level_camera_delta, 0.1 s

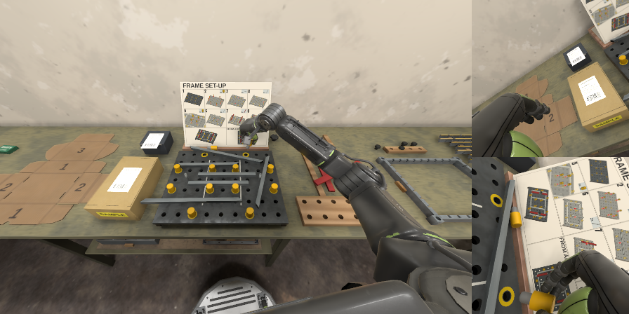R 65 438 542, 19 95 26, -71 -5 71, 19, tips 16 30 124, 23 63 125, 6 64 125, -10 42 56, -22 42 51. L -473 212 120, 0 100 0, 18 0 -98, 96, tips 15 12 123, 21 -106 124, 4 -106 125, -13 -107 122, -28 -104 102. Base. Head -10 45. Camera 1391, 0 71 71, 100 0 0

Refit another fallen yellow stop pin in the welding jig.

R493502500512497486485t501516495i499493498m499491497r500500500l500500500 L500500500500500500500 B500500500 E500500
